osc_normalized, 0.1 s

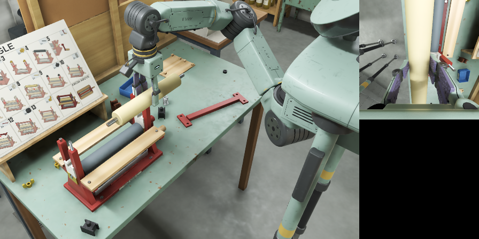R 584 210 298, 0 0 -100, 100 0 0, 44. Base. Camera -6 750 928, 48 -56 -67, -76 -66 0

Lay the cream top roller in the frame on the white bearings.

[0.029, 0.046, -0.001, 0.000, 0.000, 0.000, 0.43, 0.000, 0.000, 0.000]
